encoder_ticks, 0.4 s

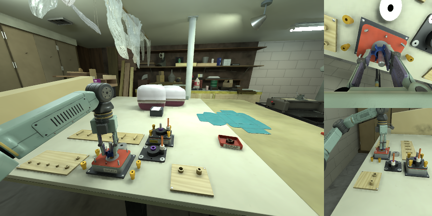R joints -56 117 69 91 61 108 -35, 690 26 76, 0 0 -100, -17 -99 0, 35. Torso joints 600. Base. Camera 242 -35 376, 89 -36 -28, -37 -93 0
1414,3375,2828,3082,2746,3282,1648,35,600,0,0,2048

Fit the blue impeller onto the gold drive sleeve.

1416,3375,2831,3083,2747,3281,1645,25,600,0,0,2048
